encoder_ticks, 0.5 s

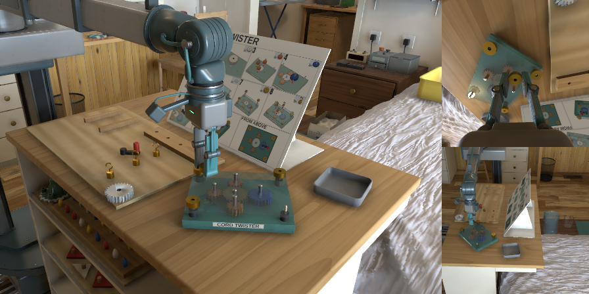R joints -3 87 199 196 0 -86 -71, 904 42 89, 1 0 -100, -96 27 -1, 25. Torso joints 675. Base. Camera 1342 -390 430, -61 66 -44, 73 69 2
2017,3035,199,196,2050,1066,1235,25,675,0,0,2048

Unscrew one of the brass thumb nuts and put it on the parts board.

2044,3023,135,132,2048,1073,1858,0,675,0,0,2048
